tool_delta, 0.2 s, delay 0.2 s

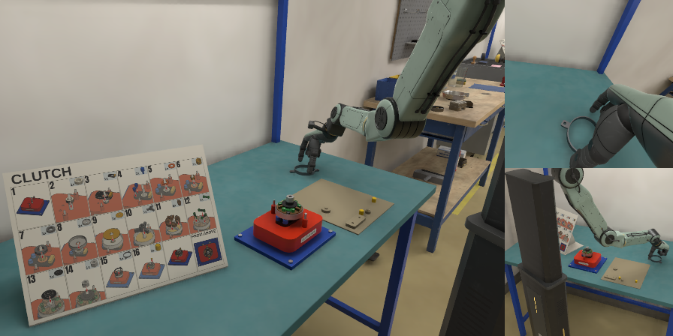R 216 553 1356, -24 97 -5, -18 0 98, 64, tips 19 0 149, 19 113 150, 8 52 89, -13 48 80. Base. Camera 587, 1 39 92, 100 -3 0

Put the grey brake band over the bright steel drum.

R497501506500500501499t500500500i500499501m500500500r500500500 B500500500
